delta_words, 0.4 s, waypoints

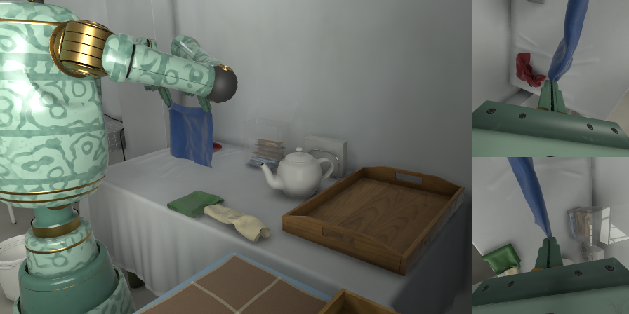R -110 237 1275, 23 94 24, 65 -34 68, 2. L -266 235 1424, 24 94 25, -64 35 -68, 2. Base. Camera 495, -1 31 95, 100 5 0

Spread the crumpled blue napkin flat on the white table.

R close 2 L close 2 B500500500
